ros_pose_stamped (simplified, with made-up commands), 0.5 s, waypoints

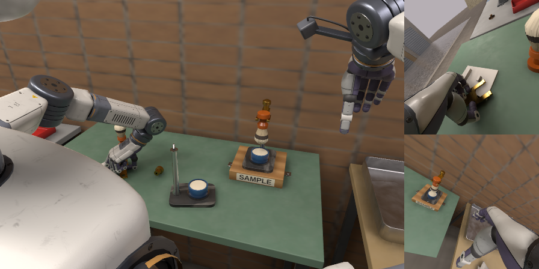R 582 -243 344, 0 0 -100, 100 0 0, 96, tips 15 -12 123, 21 106 124, 4 106 125, -13 107 122, -28 104 102. L 581 397 -3, 1 8 -100, 73 -68 -5, 12, tips 17 -28 105, 18 -65 104, 6 -43 72, -10 -40 64, -21 -39 57. Base. Camera -16 -255 584, 77 44 -47, 49 -87 -1
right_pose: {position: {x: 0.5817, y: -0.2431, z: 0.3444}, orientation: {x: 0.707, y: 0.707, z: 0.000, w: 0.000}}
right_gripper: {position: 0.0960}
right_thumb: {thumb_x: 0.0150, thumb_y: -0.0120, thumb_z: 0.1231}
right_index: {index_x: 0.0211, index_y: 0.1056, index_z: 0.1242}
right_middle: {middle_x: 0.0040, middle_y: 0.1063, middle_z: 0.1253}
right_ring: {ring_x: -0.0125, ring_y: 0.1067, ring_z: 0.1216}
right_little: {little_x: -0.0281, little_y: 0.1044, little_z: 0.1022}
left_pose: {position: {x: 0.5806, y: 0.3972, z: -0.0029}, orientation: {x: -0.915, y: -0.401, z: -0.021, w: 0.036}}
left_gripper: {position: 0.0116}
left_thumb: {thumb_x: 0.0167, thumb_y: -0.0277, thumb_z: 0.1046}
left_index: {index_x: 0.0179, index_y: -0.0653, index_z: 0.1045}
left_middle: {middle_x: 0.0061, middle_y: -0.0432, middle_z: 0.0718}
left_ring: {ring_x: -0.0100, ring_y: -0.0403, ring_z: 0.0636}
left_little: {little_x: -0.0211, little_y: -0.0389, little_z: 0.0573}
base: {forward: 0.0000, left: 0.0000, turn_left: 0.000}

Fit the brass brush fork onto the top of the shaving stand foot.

right_pose: {position: {x: 0.5815, y: -0.2425, z: 0.3439}, orientation: {x: 0.707, y: 0.707, z: -0.002, w: 0.002}}
left_pose: {position: {x: 0.5802, y: 0.3973, z: -0.0017}, orientation: {x: -0.916, y: -0.398, z: -0.019, w: 0.036}}
left_gripper: {position: 0.0044}
left_thumb: {thumb_x: 0.0176, thumb_y: -0.0332, thumb_z: 0.1025}
left_index: {index_x: 0.0192, index_y: -0.0577, index_z: 0.1036}
left_middle: {middle_x: 0.0061, middle_y: -0.0431, middle_z: 0.0703}
left_ring: {ring_x: -0.0101, ring_y: -0.0404, ring_z: 0.0631}
left_little: {little_x: -0.0205, little_y: -0.0389, little_z: 0.0567}
base: {forward: -0.0001, left: 0.0004, turn_left: 0.000}
